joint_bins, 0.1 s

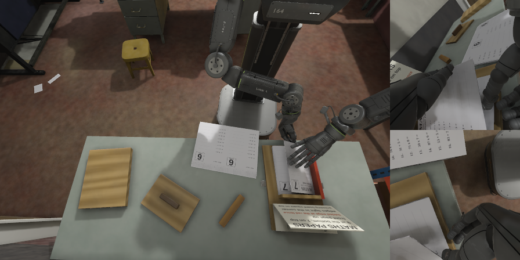R joints 38 11 -77 93 20 -69 -137, 465 98 761, 74 53 -41, -33 -24 -91, 16, tips 13 26 104, 18 53 105, 3 55 106, -10 53 102, -23 55 92. L joints 96 34 -145 101 162 16 -60, 509 126 783, 8 -8 -99, -72 68 -12, 25, tips 47 -87 63, 22 -121 81, 4 -129 86, -15 -122 82, -33 -102 74. Torso joints 715. Base. Camera 795 -216 1484, -40 -11 -91, -18 98 -4

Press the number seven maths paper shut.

126 132 127 134 124 129 130 47 128 128 128 128 128 128 128 128 128 128 128 128 128 128 128 122 122 127 118 128 124 130 81 128 128 128 128 128 128 128 128 128 128 128 128 128 128 128 128 128 128 128
